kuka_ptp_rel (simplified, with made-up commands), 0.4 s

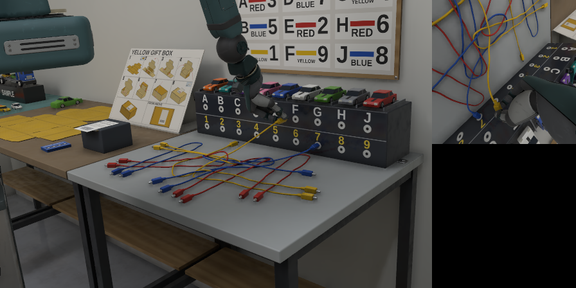R joints -14 63 99 -17 -101, 643 106 111, 68 -44 -59, 3 81 -58, 0, tips 15 37 124, 16 56 126, 7 45 63. Torso joints 809. Base. Camera -28 -909 407, 41 87 -28, 89 -44 -7

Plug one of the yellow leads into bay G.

PTP_REL {A1 4.56, A2 3.39, A3 -9.36, A4 11.63, A5 -17.58}
SET_thumb({thumb_x 0.2, thumb_y -1.3, thumb_z 1.0})
SET_index({index_x -0.7, index_y 2.2, index_z 1.3})
